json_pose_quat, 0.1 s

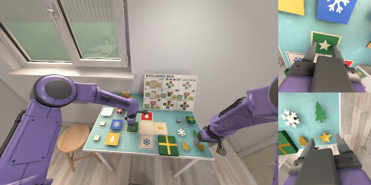R 389 -348 46, 0 0 -100, 1 -100 0, 72. L 494 79 21, 0 0 -100, 100 1 0, 54. Base. Camera 135 6 625, 77 6 -64, 7 -100 0
{"right": {"position": [0.389, -0.348, 0.046], "rotation": [0.000, -1.000, -0.004, 0.001], "gripper": 0.072}, "left": {"position": [0.494, 0.079, 0.021], "rotation": [0.001, -0.703, -0.711, 0.000], "gripper": 0.054}, "base": [0.000, 0.000, 0.000]}

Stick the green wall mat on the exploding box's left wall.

{"right": {"rotation": [0.000, -1.000, -0.004, 0.000]}, "left": {"position": [0.493, 0.078, 0.020]}}
